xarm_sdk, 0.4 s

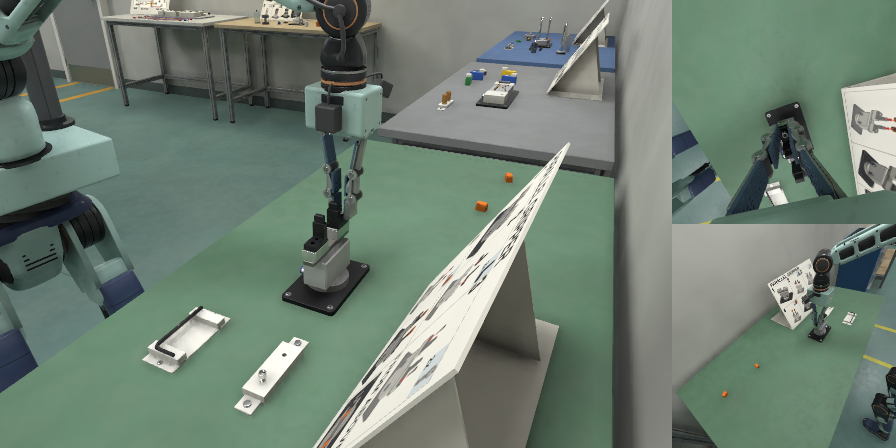R 594 251 121, 0 -1 -100, 100 10 0, 15. Base. Camera 995 -299 455, -53 70 -48, 80 60 0
arm.set_servo_cartesian([593.7, 251.2, 121.4, -179.9, 0.3, 95.6])
arm.set_gripper_position(92)
base.move(0.0, 0.0, 0.0)

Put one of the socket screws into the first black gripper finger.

arm.set_servo_cartesian([588.2, 248.0, 121.4, -179.9, 0.4, 143.2])
arm.set_gripper_position(43)
